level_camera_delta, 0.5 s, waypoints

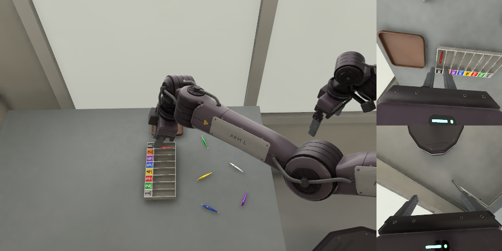R 396 803 654, 0 100 0, -76 0 -64, 110. L -96 785 578, -33 95 -1, 4 0 -100, 21. Camera 827, -1 78 62, 100 1 0

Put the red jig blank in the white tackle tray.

R500500500 L500422500500500500519
